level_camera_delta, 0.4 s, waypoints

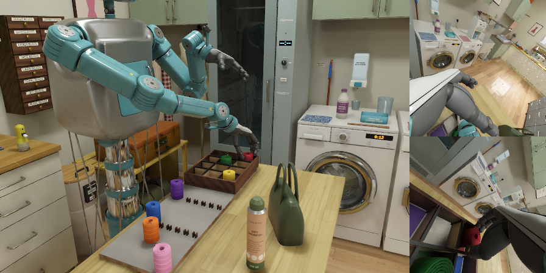R 159 477 1222, 24 95 -22, 77 -5 63, 44, tips 15 18 124, 20 75 125, 4 78 126. L 107 157 1250, 34 45 -83, -79 -35 -51, 96, tips 15 12 123, 21 -106 124, 4 -106 125. Base. Camera 551, -1 31 95, 100 2 0

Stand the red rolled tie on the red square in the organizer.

R495479494500500500512t500491501i502506501m500500500 L500500500500500500500 B500500500
